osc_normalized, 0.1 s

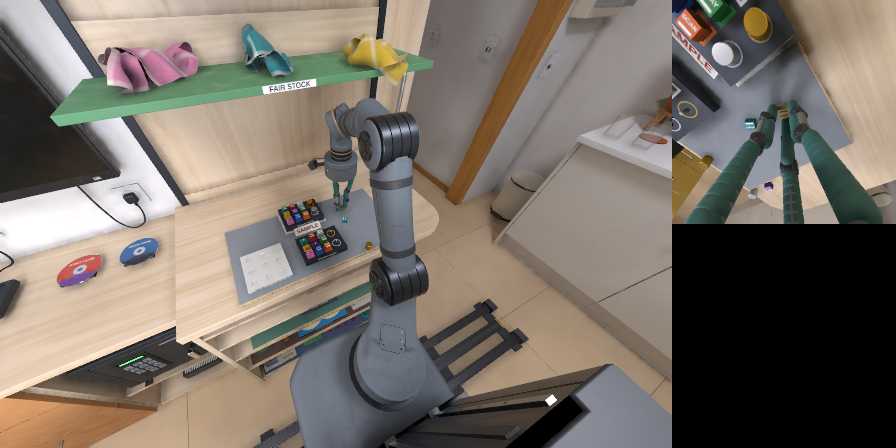R 549 -121 29, 0 0 -100, 99 16 0, 20. Base. Head -24 48. Camera 12 136 582, 61 -28 -74, -41 -91 0

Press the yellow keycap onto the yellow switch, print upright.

[-0.021, 0.016, 0.048, 0.001, 0.001, 0.043, 0.78, 0.000, 0.000, 0.000, 0.000, 0.000]
